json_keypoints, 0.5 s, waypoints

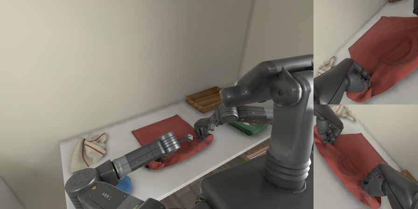R 499 -128 57, 0 0 -100, 89 45 0, 0, tips 15 42 125, 21 47 125, 6 52 126, -12 47 122, -28 49 109. L 486 90 20, 0 0 -100, -100 -4 0, 0, tips 14 -40 125, 23 -53 126, 2 -49 126, -13 -47 121, -27 -49 110. Base. Camera -69 292 675, 81 -28 -51, -35 -93 -5
{"right": {"points": [499.0, -127.0, 177.0, 490.2, -132.1, 57.0, 508.1, -123.2, 57.0], "thumb": [14.6, 41.8, 125.0], "index": [21.0, 47.4, 124.6], "middle": [6.1, 52.4, 126.2], "ring": [-12.1, 47.4, 121.7], "little": [-28.0, 49.0, 109.5]}, "left": {"points": [485.8, 89.6, 140.4, 476.1, 89.6, 20.4, 496.1, 90.3, 20.5], "thumb": [14.2, -40.1, 125.3], "index": [22.6, -52.6, 126.3], "middle": [1.6, -49.1, 126.4], "ring": [-12.6, -46.8, 121.4], "little": [-27.3, -48.7, 109.5]}, "base": [0.0, 0.0, 0.000]}

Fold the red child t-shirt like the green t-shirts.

{"right": {"points": [488.5, -131.2, 183.7, 486.5, -132.6, 63.3, 504.3, -123.6, 64.6], "thumb": [19.6, 79.9, 103.8], "index": [18.8, 28.7, 114.4], "middle": [5.2, 40.0, 119.6], "ring": [-12.1, 47.3, 121.7], "little": [-27.9, 49.0, 109.5]}, "left": {"points": [469.8, 88.4, 170.5, 467.0, 89.0, 50.2, 487.0, 89.0, 51.4], "thumb": [20.2, -80.1, 104.0], "index": [19.0, -31.4, 115.7], "middle": [5.6, -37.0, 119.5], "ring": [-12.5, -47.5, 121.6], "little": [-27.6, -49.1, 109.4]}, "base": [-0.1, 0.0, 0.000]}
